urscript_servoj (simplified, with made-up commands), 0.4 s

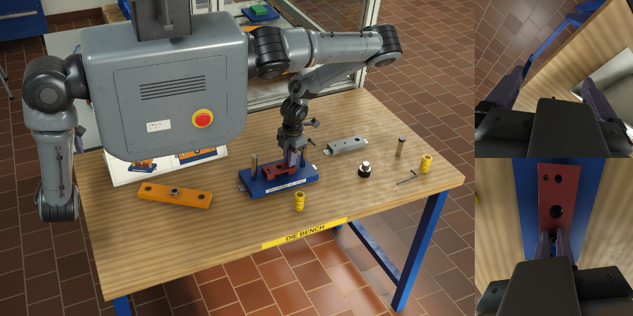R joints 38 84 -89 119 -44 -26 3, 223 -414 68, 0 0 -100, 94 34 0, 12. L joints -6 10 -3 115 29 -110 16, 379 300 132, 0 0 -100, 63 -77 0, 94. Torso joints 601. Base. Camera -938 119 1144, 73 -22 -64, -29 -96 0
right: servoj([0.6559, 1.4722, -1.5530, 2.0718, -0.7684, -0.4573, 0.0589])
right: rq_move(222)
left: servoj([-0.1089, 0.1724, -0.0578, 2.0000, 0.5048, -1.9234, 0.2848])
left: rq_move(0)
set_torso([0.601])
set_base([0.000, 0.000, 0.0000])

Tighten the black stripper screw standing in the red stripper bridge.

right: servoj([0.6538, 1.4765, -1.5481, 2.0727, -0.7700, -0.4552, 0.8850])
right: rq_move(255)
left: servoj([-0.1089, 0.1721, -0.0588, 2.0000, 0.5051, -1.9232, 0.2856])
set_base([0.000, 0.000, 0.0002])
